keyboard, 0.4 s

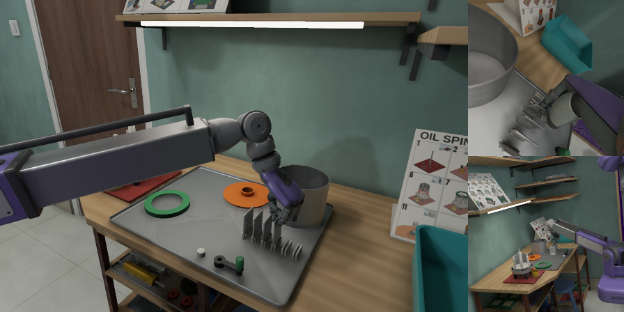R 120 395 555, -14 99 7, 86 16 -49, 0, tips 15 38 123, 22 52 120, 6 53 122, -9 31 78, -18 32 70. Base. Camera 484, 1 39 92, 100 -3 0

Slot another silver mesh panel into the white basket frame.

> d1 r8 thumb -1 -4 0 index -1 9 3 middle -2 4 1
